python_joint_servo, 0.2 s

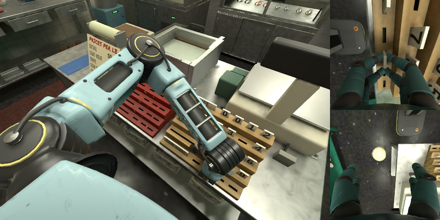R joints 10 117 2 106 -60 95 105, 375 -426 340, 0 0 -100, 0 100 0, 112, tips 19 -66 131, 19 66 131, -19 66 131, -19 -66 131. L joints 93 20 -118 120 -113 69 107, 355 30 47, 20 1 -98, 98 0 20, 0, tips 19 8 130, 19 -9 131, -19 -6 130, -19 5 131. Torso joints 804. Base. Head 39 50. Camera 113 46 600, 50 40 -77, 63 -78 0
right.servo_j([0.181, 2.047, 0.039, 1.845, -1.054, 1.655, 1.833])
right.gripper.move(0.112)
right.move_thumb(0.019, -0.066, 0.131)
right.move_index(0.019, 0.066, 0.131)
right.move_middle(-0.019, 0.066, 0.131)
right.move_ring(-0.019, -0.066, 0.131)
left.servo_j([1.630, 0.344, -2.055, 2.093, -1.980, 1.198, 1.868])
left.gripper.move(0.000)
left.move_thumb(0.019, 0.008, 0.130)
left.move_index(0.019, -0.009, 0.131)
left.move_middle(-0.019, -0.006, 0.130)
left.move_ring(-0.019, 0.005, 0.131)
torso.move(0.804)
base.move(0.000, 0.000, 0.000)
head.move(0.680, 0.874)

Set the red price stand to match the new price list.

right.servo_j([0.182, 2.046, 0.039, 1.846, -1.054, 1.655, 1.834])
left.servo_j([1.659, 0.356, -2.031, 2.122, -1.947, 1.218, 1.866])
left.move_thumb(0.019, -0.004, 0.124)
left.move_index(0.019, 0.011, 0.120)
left.move_middle(-0.019, 0.011, 0.121)
left.move_ring(-0.019, -0.012, 0.121)
